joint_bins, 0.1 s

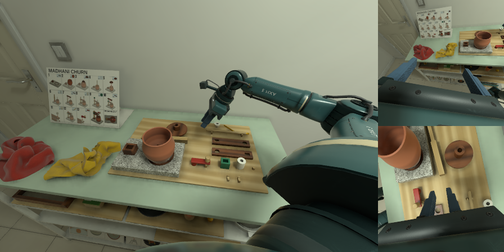R joints 54 74 -51 99 -85 72 -31, 483 -363 146, 29 35 -89, 77 -63 0, 26. L joints -3 69 68 143 -75 90 -2, 305 307 402, 79 -34 -52, -56 -74 -37, 110. Torso joints 440. Base. Head -32 39. Camera 102 -46 520, 66 -42 -63, -54 -84 0

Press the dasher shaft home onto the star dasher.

118 136 129 118 145 118 106 60 128 128 128 128 128 128 128 255 128 128 128 128 128 128
